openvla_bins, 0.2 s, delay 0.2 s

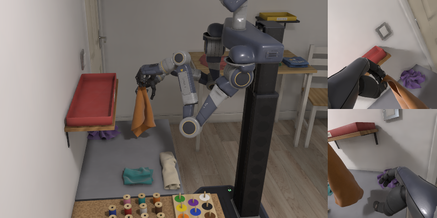R -96 -67 1868, -2 91 -41, -98 -11 -19, 45, tips 15 17 124, 24 77 126, 7 77 125, -10 40 66, -21 39 60. L -97 -116 1609, -36 77 53, 91 41 2, 0, tips 16 -44 122, 22 -59 125, 6 -53 124, -10 -43 56, -22 -41 51. Base. Camera 942, 0 -90 -44

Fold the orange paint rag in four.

128 128 128 128 128 128 121 128 128 128 128 128 128 128 128 128 128 128 128 128 128 128 127 127 127 106 140 137 0 128 128 128 128 128 128 128 128 128 128 128 128 128 128 128 128 128 128
